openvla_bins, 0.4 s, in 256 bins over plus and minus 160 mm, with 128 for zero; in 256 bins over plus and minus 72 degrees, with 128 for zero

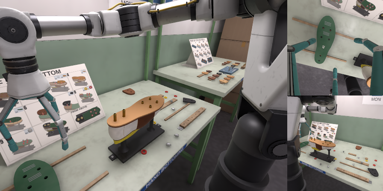R -283 122 436, -4 89 46, 82 -23 52, 134, tips 0 -74 200, 64 37 200, -64 37 200. Base. Camera 482, 5 -89 -45

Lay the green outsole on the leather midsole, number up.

103 192 146 129 109 118 197 128 128 128 128 128 128 128 128 128 128 128 128
